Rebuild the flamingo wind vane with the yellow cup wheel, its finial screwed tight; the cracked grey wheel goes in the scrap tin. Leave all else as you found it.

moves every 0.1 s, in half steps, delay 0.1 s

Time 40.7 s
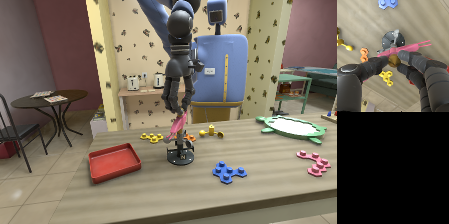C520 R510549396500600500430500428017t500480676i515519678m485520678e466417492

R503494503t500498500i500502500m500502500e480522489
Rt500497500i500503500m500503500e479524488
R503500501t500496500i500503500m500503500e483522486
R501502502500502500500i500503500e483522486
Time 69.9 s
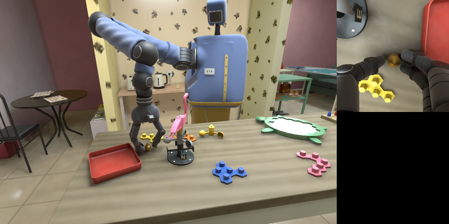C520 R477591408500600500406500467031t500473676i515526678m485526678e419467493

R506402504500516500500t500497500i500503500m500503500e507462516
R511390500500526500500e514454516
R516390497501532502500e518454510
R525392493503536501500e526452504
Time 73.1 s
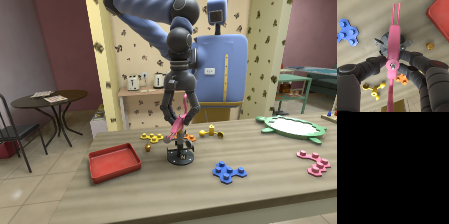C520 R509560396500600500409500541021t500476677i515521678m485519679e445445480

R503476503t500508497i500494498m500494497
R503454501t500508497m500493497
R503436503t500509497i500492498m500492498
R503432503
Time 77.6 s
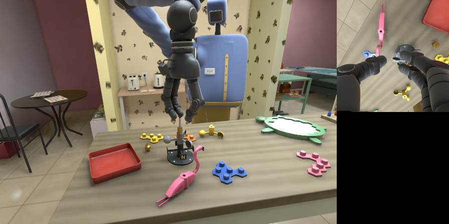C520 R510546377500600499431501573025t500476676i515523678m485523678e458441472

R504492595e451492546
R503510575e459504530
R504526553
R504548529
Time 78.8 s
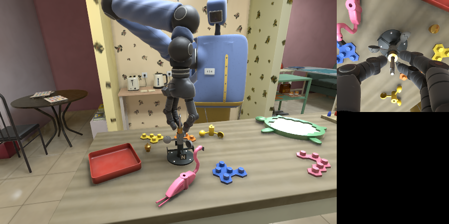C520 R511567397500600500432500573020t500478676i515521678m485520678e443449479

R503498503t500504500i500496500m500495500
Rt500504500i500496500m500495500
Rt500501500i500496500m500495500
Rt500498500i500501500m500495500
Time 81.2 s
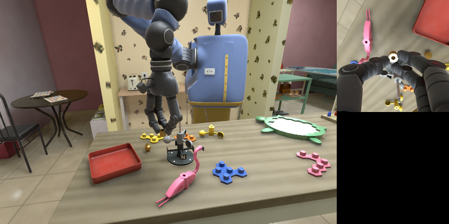C520 R495560374501600501431500573007t500482676i515517678m485507677e450448474

R485582476
R496586491
R501586502
R504578505
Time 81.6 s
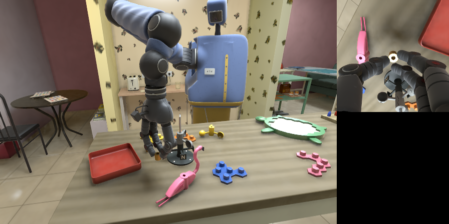C520 R491578370501600501431500573007t500482676i515517678m485507677e450458468

R505562502
R503546501e486552484
R503532503e485548487
R500524504
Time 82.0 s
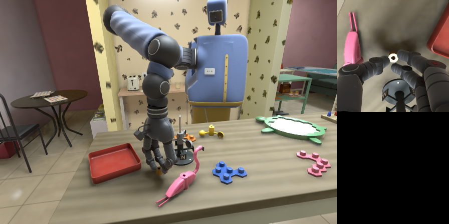C520 R492591370500600500431500573007t500482676i515517678m485507677e447467465

R502512504
hold
hold
hold
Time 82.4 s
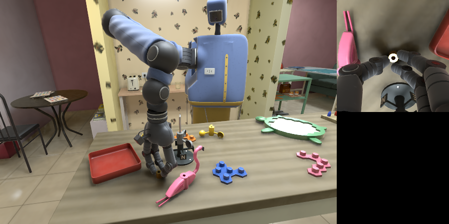C520 R492594370501600500431500573007t500482676i515517678m485507677e446471464

R503498501t500502499i500497499
Rt500501500i500499500
Rt500499500i500501500m500501500
Rt500498500i500502500m500503500
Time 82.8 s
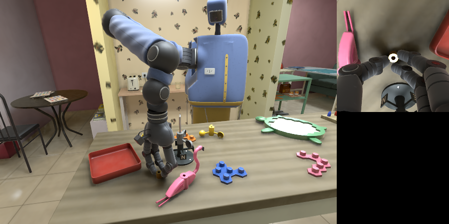C520 R492594370501600500431500573008t500482676i515518678m485507677e446471464

Rt500496500i500503500m500504500
R502492504t500496500i500504500m500505500
R502472504500498500500t500494500i500506500m500513501
R504448505500492500500t500498500i500503500
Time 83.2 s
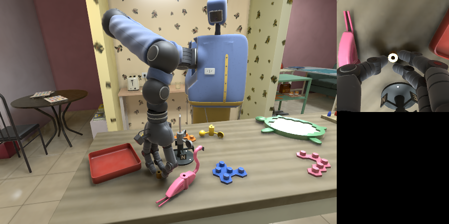C520 R491593370501600500431500573016t500478676i515521678m485511677e446471464

R508428507500480500500t500495500i500505500m500513501
R513420514501470502500i500503500
R516420521501464502500
R520426526500462500500
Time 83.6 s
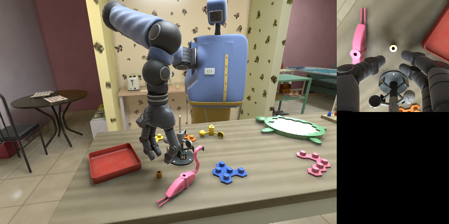C520 R493579372500600500421500561030t500473676i515526678m485525678e446463467

R522432529500462500500m500501500e509454520
R524436533500462500500
R527440536503462501500
R531444539503462501500
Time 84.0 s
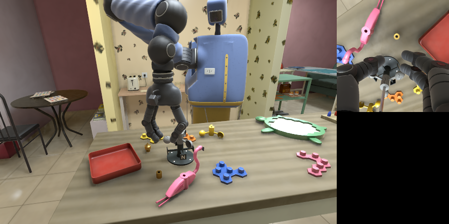C520 R497565378500600499407501536032t500472676i515526678m485526678e447452473

R533446540502462499500
R532446542500462500500
R531446545500462500500
R535448548502464499500
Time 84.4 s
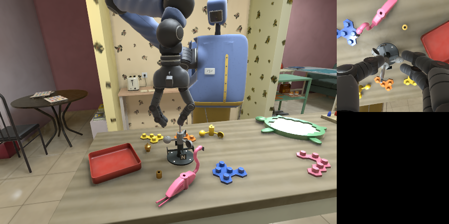C520 R504553387500600499400500505032t500472676i515527678m485526678e448442480

R535458548502468499500e508468523
R532474542503472501500e506476517
R525504530501480502500
R514534516500488500500
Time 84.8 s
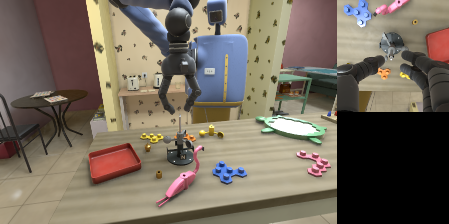C520 R509547395500600500401500486032t500472676i515527678m485526678e448437484

R505562506502494499500
R503574501
R503578503
R503572503e490540478
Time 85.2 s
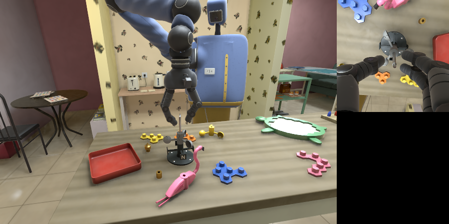C520 R510561396500600501402500483032t500472676i515527678m485526678e447442481

R503556503e493530484
R504538505t500503500i500496500m500496500
R503518503t500504500i500495500
Rt500504500i500495500m500495500
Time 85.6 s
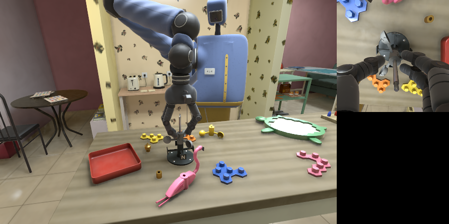C520 R510572396500600501402500483029t500473676i515525678m485525678e446448477

Rt500504500i500495500m500495500
Rt500504500i500495500m500495500
Rt500504500i500495500m500495500
Rt500504500i500499500m500495500
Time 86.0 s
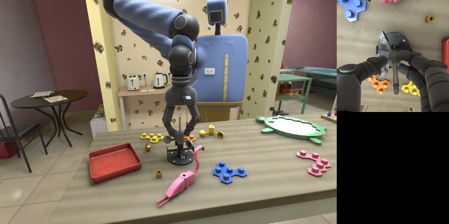C520 R510573396500600500402500483018t500478676i515520678m485519678e446449477

Rt500499500i500499500m500499500
Rt500502499i500497499m500498499
R503494503t500505498i500494498m500496498
R503474503t500504499i500496499m500497499
R503450503i500496499m500497499
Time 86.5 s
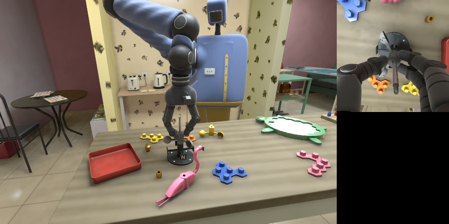C520 R510573396500600500402500483016t500479676i515519678m485518678e446448477

R503430503t500504499
R503420503i500495498m500496498
R503416503t500505498
R503414501t500506498i500494498m500495498e514462520
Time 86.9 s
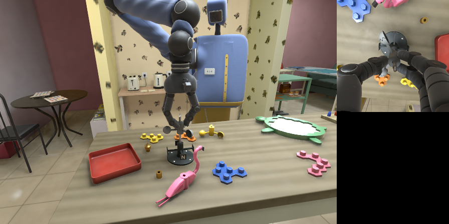C520 R510560396500600500402500483016t500480676i515519678m485518678e446443481

R503416503e516460521
R503418503i500493498e515464519
R491424500e511470519
R475436498500502500500m500495499e504478518
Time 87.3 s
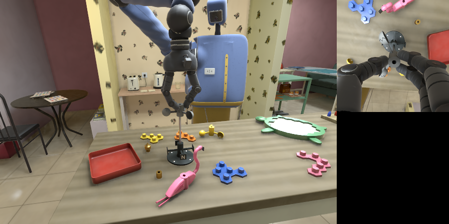C520 R510541396500600500402500483015t500480676i515518678m485517677e449432488

R449464494500504500500e490492518
R429492493
R414518489501504502500
R407534489501506502500
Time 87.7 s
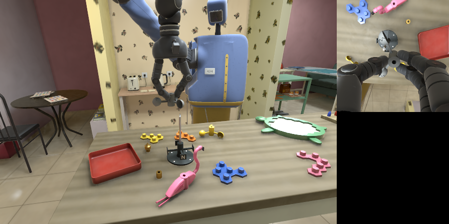C520 R500535395501600500401501484015t500480676i515518678m485517678e447431491

R410546490500506500500
R410548490498506501500
R412550489499504503500
R413552491499506503500e471534500
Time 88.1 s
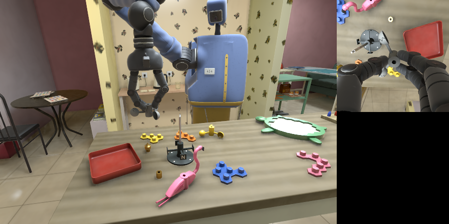C520 R480544392501600500401501488015t500480676i515518678m485517678e438438493

R414554490
R417558491498506501500
R422564492498506501500
R429570493
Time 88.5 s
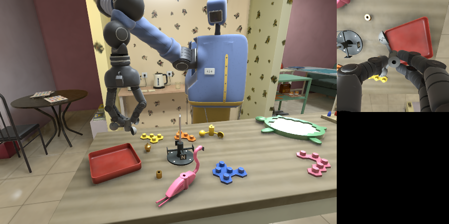C520 R462557389501600500400501492015t500480676i515518678m485517678e432446494

R445574494501504502500
R463570495e479554483
R481558497498504501500e473560488
R493544503e477550493
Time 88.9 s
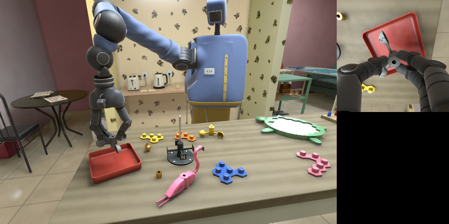C520 R449572387501600501400501495015t500480676i515518678m485517678e427455491

R500522504e490526493
Re499512492
hold
hold
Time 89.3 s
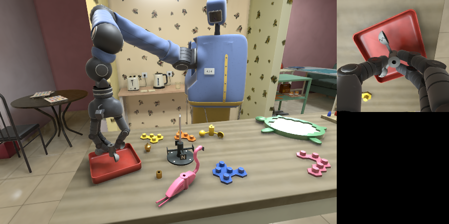C520 R447579387501600500400501496015t500480676i515518678m485517678e424461491

R501510502
R501524502
R501532502
R503530503
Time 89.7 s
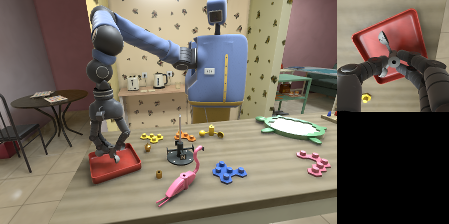C520 R447581387501600500400501496015t500480676i515518678m485517678e423462491

R503524503
R503518503e493530490
R503508503
hold
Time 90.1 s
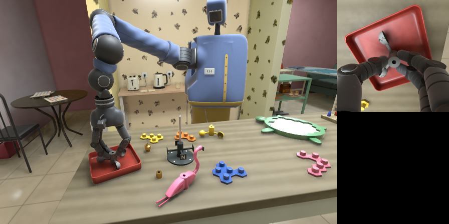C520 R447587387501600500400501496015t500480676i515518678m485517678e422466490

hold
hold
R503502501
R503506501t500505498i500496499m500497499
R501506502t500502500i500499500m500499500
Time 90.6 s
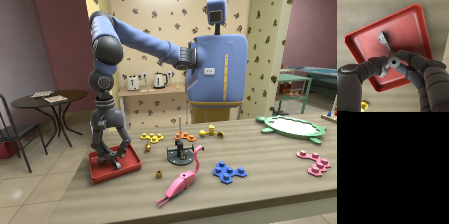C520 R448588387501600500400501496015t500480676i515518678m485517678e421467490

Rt500499500i500501500m500501500
Rt500498500i500502500m500502500
Rt500496500i500504500m500504500
Rt500496500i500505500m500505500
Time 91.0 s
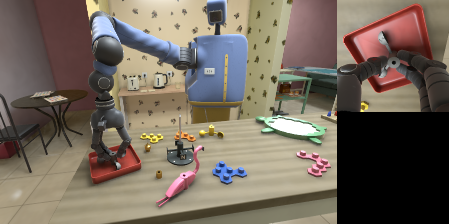C520 R447589387501600500400501496017t500478676i515519678m485518678e421468489

Rt500494500i500506500m500507500
Rt500497500m500505500
hold
R503496503
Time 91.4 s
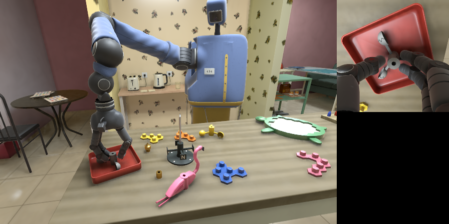C520 R447589387501600500400501496029t500473676i515525678m485525678e421468489

hold
R503484503
R503460503
R503428503
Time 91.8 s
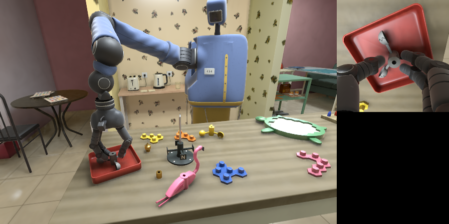C520 R447588387501600500400501496030t500473676i515526678m485526678e421468490

R506402504
R521394512501496502500t500499500i500501500m500501500
R543398522501494502500
R567418531502494499500e517456512
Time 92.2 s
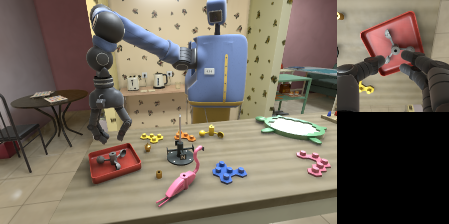C520 R450569389500600500400500494031t500472676i515526678m485526678e423460493

R585442543502494499500
R597468548502494499500
R603486552502494499500
R603496552502492499500
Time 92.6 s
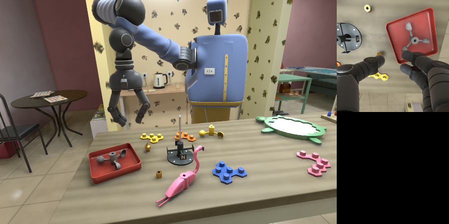C520 R467558398500600500400500490032t500472676i515526678m485526678e425452497

R604502554500492500500e510494493
R605504553500492500500e513492490
R608502554501492497500e514494487
R605502553501494497500e516496482
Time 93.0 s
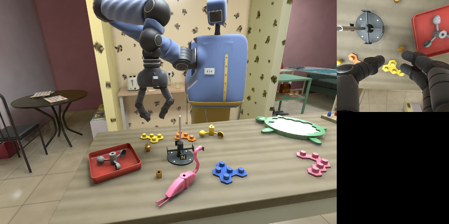C520 R488559408499600499401499484032t500472676i515526678m485526678e427449497

R605504553501494497500e520496480
R605504553502492499500
R605504553502492499500
R605504553501492497500
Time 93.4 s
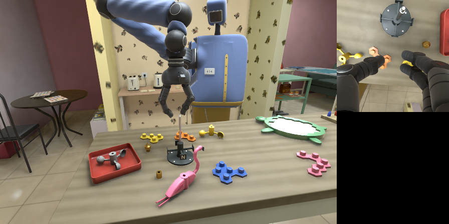C520 R510560419499600500402499479032t500472676i515526678m485526678e432446493

R606504555501492497500e532494470
R605506553501492497500e542490466
R605510553502494499500e545494460
R603522552501494497500e547504453
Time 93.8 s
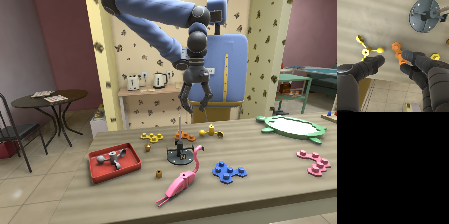C520 R531561430499600500403499474032t500472676i515526678m485526678e441443486

R597538548501494497500e547512448
R579554539501494497500e541524446
R555572530501494497500e532540448
R530570517
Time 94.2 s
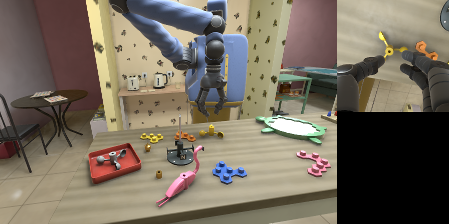C520 R550573440499600500405500469032t500472676i515526678m485526678e454446472

R512560508
R503538503
hold
R503502503
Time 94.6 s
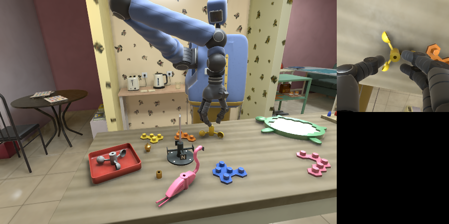C520 R551582441500600500405500469032t500472676i515526678m485526678e455451468

hold
hold
hold
R499512503
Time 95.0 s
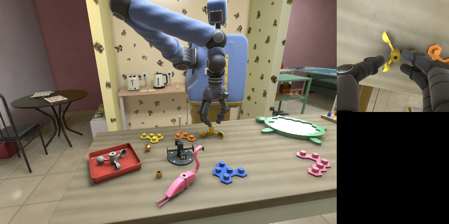C520 R551582441501600500405501469032t500472676i515526678m485526678e455452468

R496528502
R496534502
R501526502t500504500i500495500m500496500
R503514503m500495500
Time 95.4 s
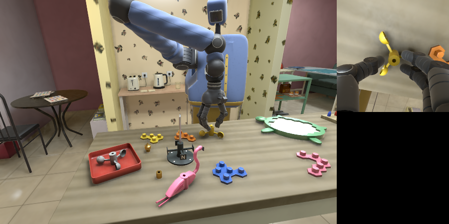C520 R550588441501600500405501469032t500472676i515526678m485526678e454455466

R503502503498498501500t500504500i500495500
Rt500504500i500494500m500495500
R503496503500500500500t500504500i500495500m500495500
R503498501t500504500i500494500m500495500
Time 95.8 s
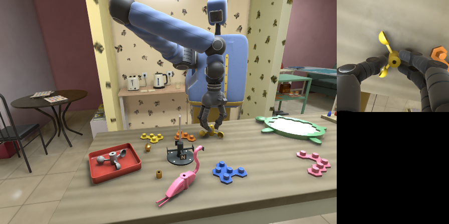C520 R550589441500600500405500468020t500477676i515520678m485521678e455456465

Rt500504500i500494500m500495500
Rt500499500i500499499m500495500
Rt500501500i500498499m500499500
R503494503t500504499i500496499m500499499
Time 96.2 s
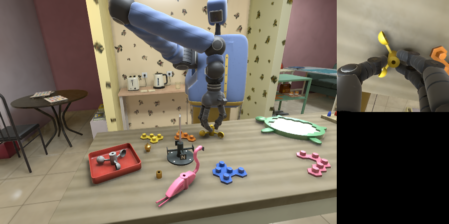C520 R550589441501600500405501469015t500478677i515517678m485516678e454457465

R503474503t500508497i500494498m500497498e499482512
R501450502t500506498
R497422497t500506498
R491406491m500496499
